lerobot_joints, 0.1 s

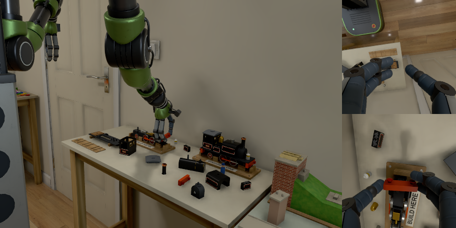R joints -34 18 51 -45 -29 -125, 572 41 68, 18 -2 -98, -97 -17 -18, 46, tips 0 -32 145, 12 27 146, -12 35 147. L joints 38 -11 142 -24 -97 -152, 293 440 374, 0 0 -100, 24 97 0, 20, tips 0 19 146, 12 -18 147, -12 -18 147. Torso joints 816. Base. Camera -269 -682 452, 74 62 -25, 65 -76 4
{"right_j1.pos": -33.6, "right_j2.pos": 18.0, "right_j3.pos": 51.0, "right_j4.pos": -44.7, "right_j5.pos": -29.4, "right_j6.pos": -125.4, "right_grip.pos": 37, "right_thumb_x.pos": 0.0, "right_thumb_y.pos": -32.3, "right_thumb_z.pos": 145.3, "right_index_x.pos": 11.5, "right_index_y.pos": 26.9, "right_index_z.pos": 145.6, "right_middle_x.pos": -11.5, "right_middle_y.pos": 35.3, "right_middle_z.pos": 146.9, "left_j1.pos": 37.7, "left_j2.pos": -11.5, "left_j3.pos": 142.4, "left_j4.pos": -23.5, "left_j5.pos": -97.1, "left_j6.pos": -151.6, "left_grip.pos": 16, "left_thumb_x.pos": 0.0, "left_thumb_y.pos": 19.2, "left_thumb_z.pos": 145.8, "left_index_x.pos": 11.5, "left_index_y.pos": -18.0, "left_index_z.pos": 146.7, "left_middle_x.pos": -11.5, "left_middle_y.pos": -17.8, "left_middle_z.pos": 146.6, "t1.pos": 815.9, "forward.pos": 0.0, "left.pos": 0.0, "turn_left.pos": 0.0}

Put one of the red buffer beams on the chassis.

{"right_j1.pos": -34.0, "right_j2.pos": 19.0, "right_j3.pos": 48.3, "right_j4.pos": -47.4, "right_j5.pos": -28.4, "right_j6.pos": -122.3, "right_grip.pos": 25, "right_thumb_x.pos": 0.0, "right_thumb_y.pos": -26.9, "right_thumb_z.pos": 144.7, "right_index_x.pos": 11.5, "right_index_y.pos": 26.9, "right_index_z.pos": 145.5, "right_middle_x.pos": -11.5, "right_middle_y.pos": 25.2, "right_middle_z.pos": 145.7, "left_j1.pos": 37.8, "left_j2.pos": -11.5, "left_j3.pos": 142.4, "left_j4.pos": -23.5, "left_j5.pos": -97.1, "left_j6.pos": -151.7, "left_grip.pos": 16, "left_thumb_x.pos": 0.0, "left_thumb_y.pos": 19.5, "left_thumb_z.pos": 145.9, "left_index_x.pos": 11.5, "left_index_y.pos": -18.0, "left_index_z.pos": 147.0, "left_middle_x.pos": -11.5, "left_middle_y.pos": -18.3, "left_middle_z.pos": 147.0, "t1.pos": 815.9, "forward.pos": 0.1, "left.pos": 0.0, "turn_left.pos": 0.0}
